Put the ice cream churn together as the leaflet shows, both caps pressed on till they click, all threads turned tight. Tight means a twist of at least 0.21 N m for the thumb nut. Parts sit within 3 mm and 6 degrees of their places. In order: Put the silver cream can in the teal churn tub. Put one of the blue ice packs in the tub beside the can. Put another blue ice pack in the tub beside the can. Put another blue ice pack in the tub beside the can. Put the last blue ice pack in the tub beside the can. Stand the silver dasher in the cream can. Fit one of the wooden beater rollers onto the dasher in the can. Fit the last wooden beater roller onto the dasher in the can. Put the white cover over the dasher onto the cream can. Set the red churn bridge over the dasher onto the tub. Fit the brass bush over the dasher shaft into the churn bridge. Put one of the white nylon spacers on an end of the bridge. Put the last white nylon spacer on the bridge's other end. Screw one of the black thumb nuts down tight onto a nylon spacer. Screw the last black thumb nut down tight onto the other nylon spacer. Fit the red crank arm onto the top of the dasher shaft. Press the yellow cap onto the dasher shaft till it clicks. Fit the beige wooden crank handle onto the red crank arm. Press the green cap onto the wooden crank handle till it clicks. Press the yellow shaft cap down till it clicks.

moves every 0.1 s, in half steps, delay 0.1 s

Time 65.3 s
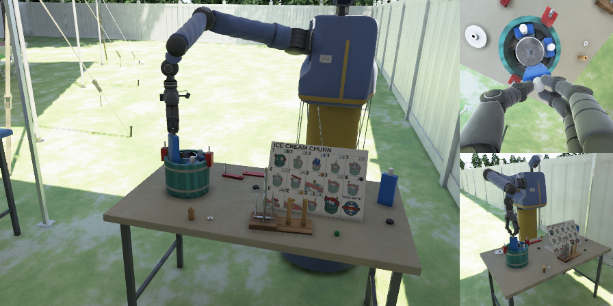C521 R438624668502600494519494402008t500485676i515517678m485514678e470507774

R504572502e491566490
R502572505499500502500e495554491
R503568503497500503500
R505562502497500503500
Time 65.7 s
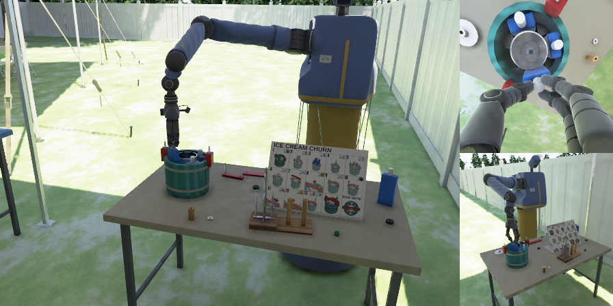C521 R438640668501600494519494402008t500485676i515517678m485514678e468518773

R504552502e496554494
R504538502e497550492
R503528503
R502510501
